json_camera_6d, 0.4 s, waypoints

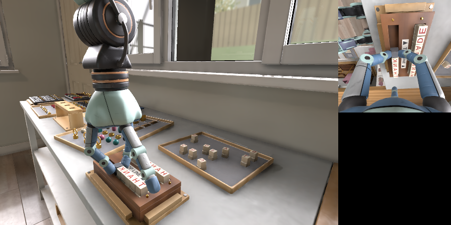R -96 103 344, 2 97 25, 98 -7 18, 80, tips 0 -16 146, 14 8 148, -97 56 127. Base. Camera 1003, 2 -97 -25
{"arm": {"position": [-0.096, 0.103, 0.344], "rotation": [-0.193, -0.238, 0.952, 0.981, -0.068, 0.182], "gripper": 0.080, "thumb": [0.000, -0.016, 0.146], "index": [0.014, 0.008, 0.148], "middle": [-0.097, 0.056, 0.127]}, "base": [0.000, 0.000, 0.000]}

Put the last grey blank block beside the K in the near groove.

{"arm": {"position": [-0.094, 0.105, 0.341], "rotation": [-0.189, -0.317, 0.929, 0.982, -0.072, 0.175], "gripper": 0.065, "thumb": [0.000, -0.014, 0.146], "index": [0.011, 0.005, 0.146], "middle": [-0.098, 0.056, 0.126]}, "base": [0.000, 0.000, 0.000]}
